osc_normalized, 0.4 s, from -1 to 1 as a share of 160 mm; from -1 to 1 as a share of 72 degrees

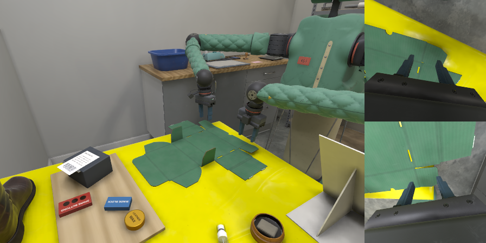R 636 -282 812, 0 10 -100, 0 -100 -10, 56. L 636 -12 812, -1 -10 -100, 0 100 -10, 56. Base. Camera 1334 439 1267, -54 -72 -44, -80 60 -1

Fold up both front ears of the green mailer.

[0.000, -0.199, -0.189, 0.023, -0.002, 0.000, -0.02, -0.007, 0.205, -0.186, -0.023, -0.002, -0.001, -0.02, 0.000, 0.000, 0.000]
